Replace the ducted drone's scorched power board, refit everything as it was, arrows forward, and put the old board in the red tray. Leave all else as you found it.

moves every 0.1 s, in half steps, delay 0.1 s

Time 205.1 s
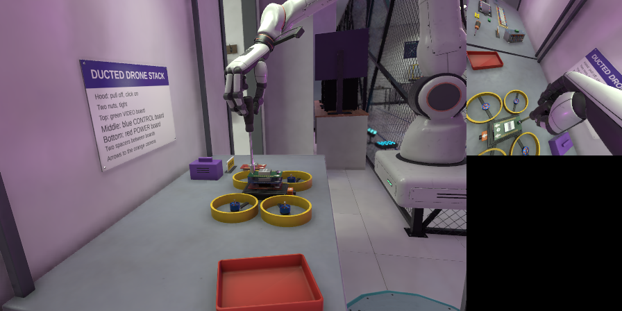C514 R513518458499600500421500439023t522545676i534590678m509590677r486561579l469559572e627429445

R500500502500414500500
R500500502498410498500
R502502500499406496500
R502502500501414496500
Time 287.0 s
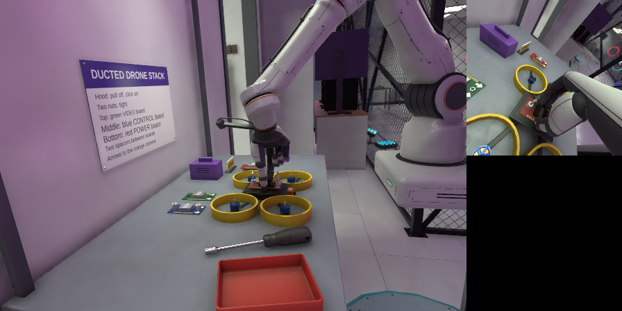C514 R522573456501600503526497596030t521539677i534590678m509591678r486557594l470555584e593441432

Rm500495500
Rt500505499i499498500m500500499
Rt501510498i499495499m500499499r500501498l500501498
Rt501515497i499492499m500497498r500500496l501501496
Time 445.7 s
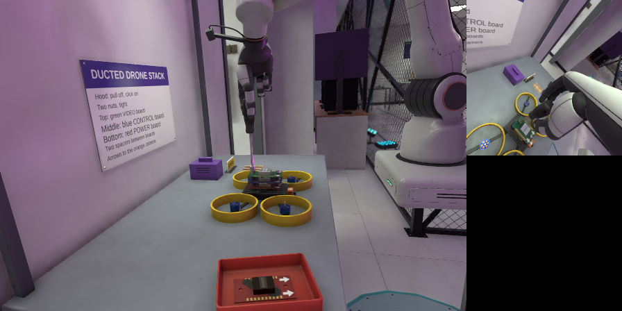C514 R513519458501600500488500599047t521532676i533601678m509601678r486558587l469556581e621430437

R504494503501412504500r500500503l501500502
R504494503501428504500r500500501l501500502
R504496503499434504500l500499502
R502496502497440504500
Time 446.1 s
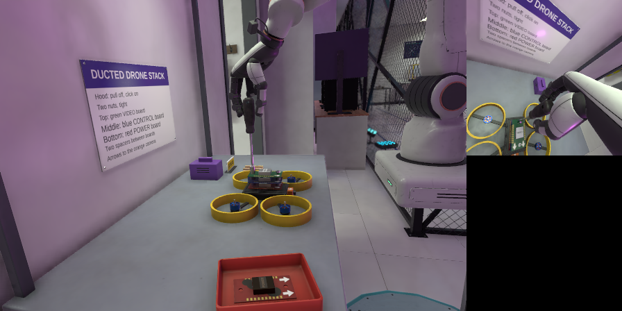C514 R514519458501600500425501566047t521532676i533601678m509601678r486557593l470556583e642428439

R501496504499448504500
R501496504499456504500
R502496502500458502500l501500500
R501496504500458502500
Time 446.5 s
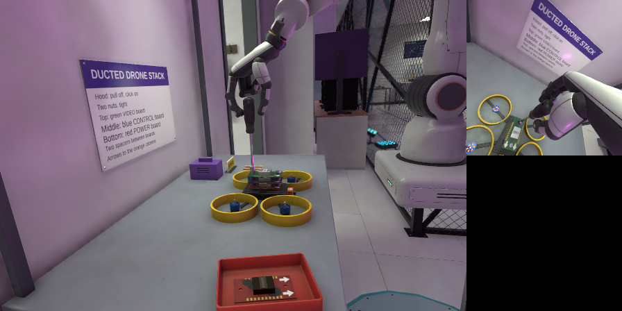C514 R514519458501600500406501533047t521532676i533601678m509600678r486557594l469555584e645428439

R501496504500458502500
R501498504498458502500
R502498502498458502500
R502498502498458502500
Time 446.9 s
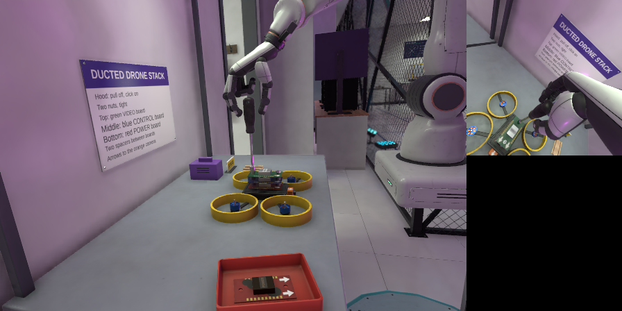C514 R514519458500600501400500501047t521532676i533601678m509600678r486557594l470555584e643428438

R500498502498458500500
R500498502498454500500
R500498502500448502500
R502498502500440502500
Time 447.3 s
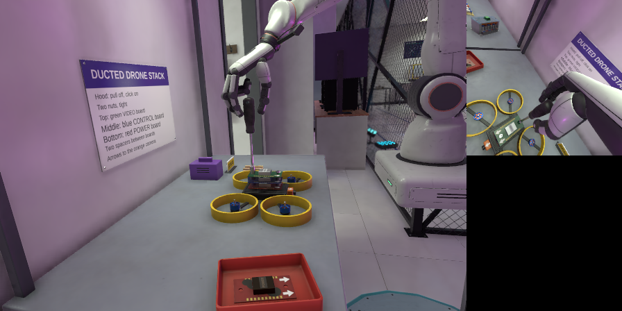C514 R514518458500600501405500468047t521532676i533601678m509600678r486557594l470555584e636428441

R502498502498438500500
R500500502498430498500
R500500500498420498500
R502500502498412498500t500504500i500494499m500496500
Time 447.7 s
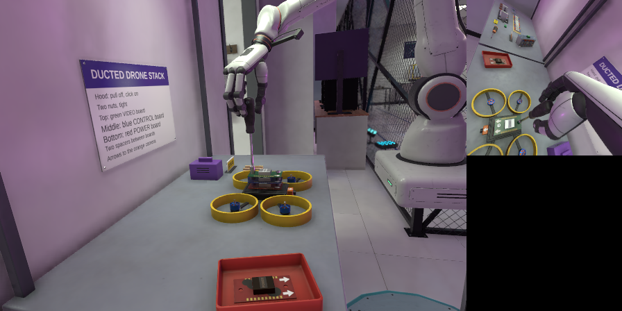C514 R514518458499600501433501426047t521532676i533601678m509600678r486557594l470555584e622430447

R502500502498406498500
R502502500498406498500t500504500i500495500m500496500
R500502498499424496500t500499500i500501500m500501500
R500500500499444496500t500506499i500498499m500497499r500501498l500500499
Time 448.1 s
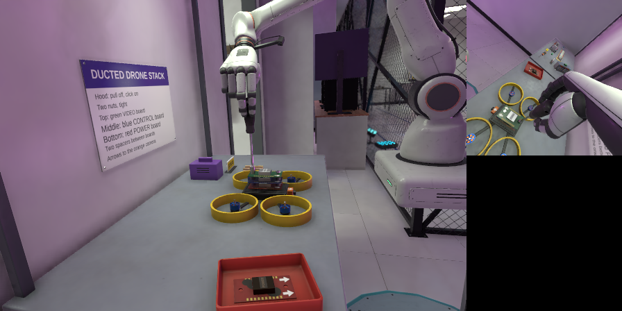C514 R514518458498600501494500400038t522536676i533595678m509596678r486557594l470555584e604437454

R502500500499466496500t500501500i500497500m500498500r500501500l500500501
R504500501499484496500t500503500m500496500l500500501
Rt500502501i500498501m500497501r500500501l500500501
R502498500i500496500m500496500
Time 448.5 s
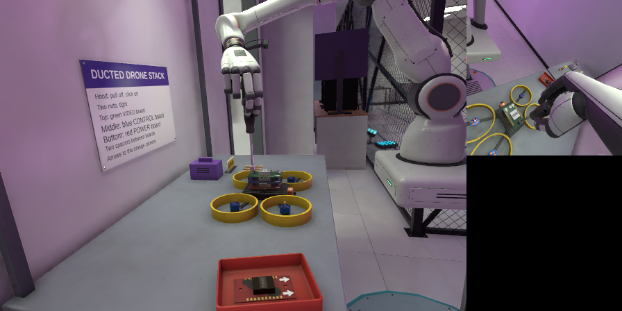C514 R514519458500600500517500401034t521538676i533593678m509594677r486557593l470555585e598439455

R502498500500500500500t500504500i500495500m500496500
Rt500505500i500495500m500495500
R504498501500504500500t500501500i500499500m500496500
R504500499500522500500t500501500i500498500m500499500
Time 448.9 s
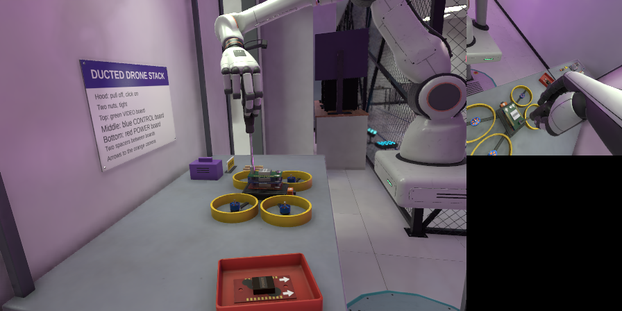C514 R514518458500600500516500401027t522541677i534589678m509589678r486557594l470555585e599439455

R504504499500542500500t501514496i499493498m500495498r500500498l501500498
R504504501500566500500t502526492i498488496m499491496r500500496l501501496
R502504500500584500500t503532489i498485495m499487494r500500496
R504504501500594502500r500500496l501501496
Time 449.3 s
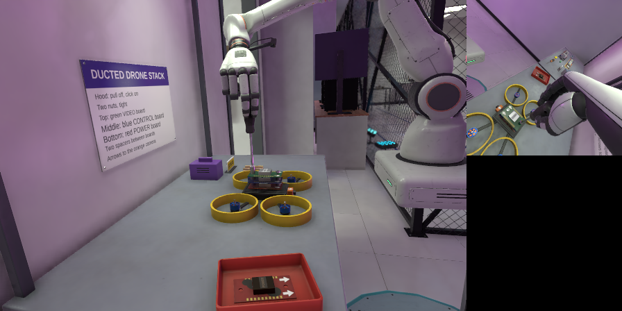C514 R514519458501600500479500402023t520543676i533587678m509588677r486557591l470556582e610434452

R504502501502592502500t505530490i498485495m500486494r500500496l501501496
R504502501502586502500r500500496
R502502500501580504500t506530490r499501496l500501497
R504502501501572504500r499501496l500501497
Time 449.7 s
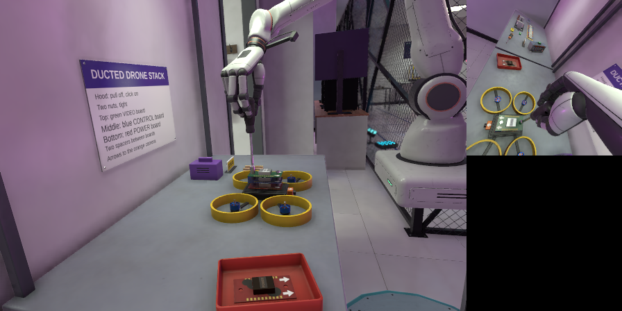C514 R514519458502600499423501437022t519544676i534586678m509588677r486557586l470557578e629428444

R504502499502560502500
R502504498502554500500t506530490r500501496l500501497
R502504500502554500500
R502504498502550500500
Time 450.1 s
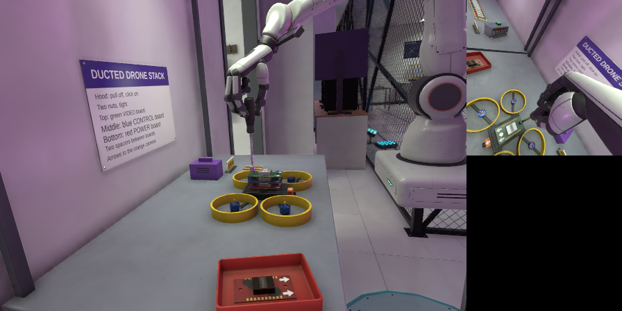C514 R514519458501600499404501473022t520544676i534586678m509588677r486558582l469558575e637428440

R502504498502540500500t507530490r500502498l500501498
R502504498502520500500
R502504500502506500500
hold
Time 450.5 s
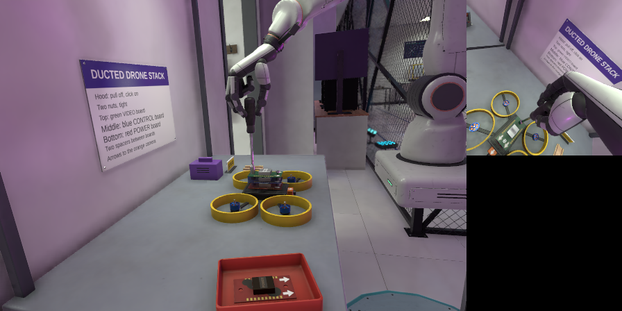C514 R514519458500600499400500501022t521544676i534586678m509588677r486560579l469560572e643428439

hold
hold
R504504501500516500500
R504506499500534500500
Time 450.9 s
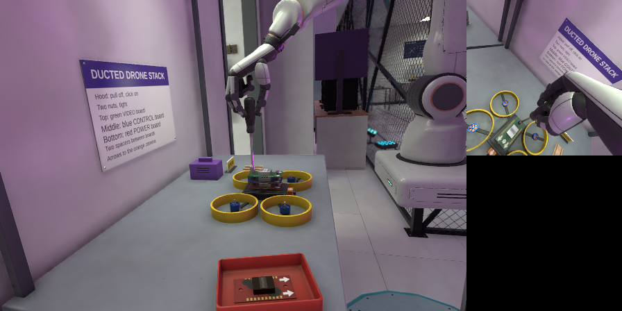C514 R514519458500600500400500502022t521544676i534586678m509588677r486560579l469560572e644428438

R504506499500542498500
R504508499500542498500
R502508498500542498500
R504508499500546498500
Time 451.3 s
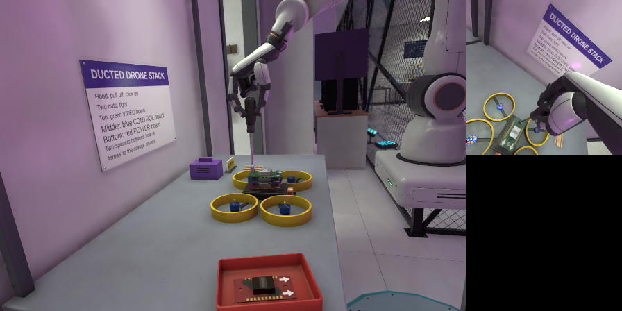C514 R514519458500600499405500533022t521544676i534586678m509588677r486560579l469560572e645428439

R502510500502548498500t507531490r499501500
R502510500502550498500
R502510500500554498500
R502510500501570496500
